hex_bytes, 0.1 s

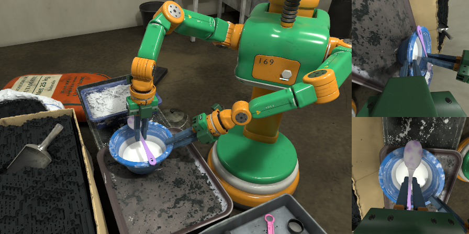R -106 593 636, -10 99 -3, 92 11 39, 10. L -13 605 615, -82 57 7, -56 -82 5, 12. Camera 1118, 0 63 77, 100 0 0

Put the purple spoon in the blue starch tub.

8317F776F8017F77BAFFF800800800800800800FFF
